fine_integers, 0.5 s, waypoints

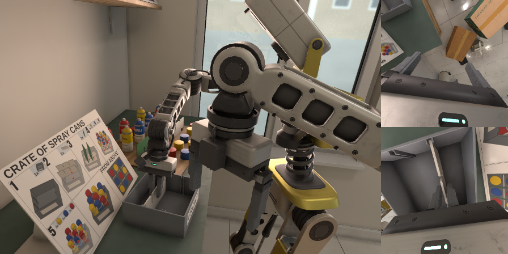R 483 39 60, 6 12 -99, 91 -41 0, 14. L 386 394 308, 0 0 -100, -57 82 0, 110. Base. Camera 496 709 566, -15 -91 -38, -99 14 6
48289,3891,5983,-25804,-16617,-1712,1367,38587,39446,30833,-9305,29994,-2,11000,0,0,0

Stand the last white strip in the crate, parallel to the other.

46576,6,11661,-25744,-16694,-1713,3567,38589,39441,30831,-9303,29994,-1,11000,-1,-1,-2
